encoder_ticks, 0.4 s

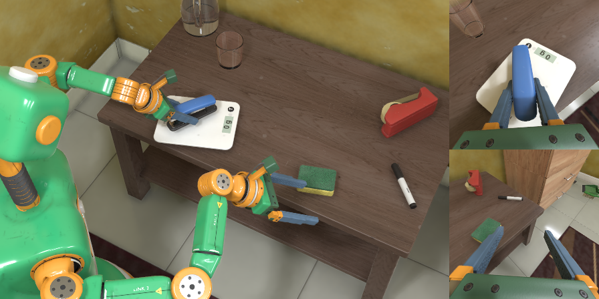R joints 80 17 -69 85 26 -84 -113, 576 -85 538, 81 -11 -57, -14 -99 -1, 80. L joints 47 79 -51 123 -131 68 59, 434 303 446, 63 12 -77, 19 -98 0, 34. Torso joints 286. Camera 213 -711 1683, 17 57 -80, 94 -33 -3
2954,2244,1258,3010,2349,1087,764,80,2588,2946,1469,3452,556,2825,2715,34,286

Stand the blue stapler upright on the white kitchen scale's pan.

2954,2244,1258,3010,2349,1086,764,80,2570,2949,1459,3451,536,2807,2726,0,286
